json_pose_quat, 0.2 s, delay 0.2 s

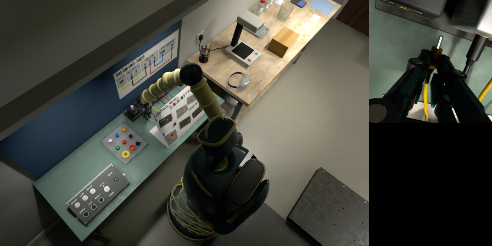R 668 -101 46, 1 -7 -100, -4 -100 7, 13. Base. Camera -24 521 1603, 25 -42 -87, -78 -62 8
{"arm": {"position": [0.668, -0.101, 0.046], "rotation": [0.035, 0.999, -0.021, 0.005], "gripper": 0.013}, "base": [0.000, 0.000, 0.000]}

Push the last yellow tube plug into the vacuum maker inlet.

{"arm": {"position": [0.667, -0.060, 0.064], "rotation": [0.006, 0.999, -0.035, 0.006], "gripper": 0.000}}
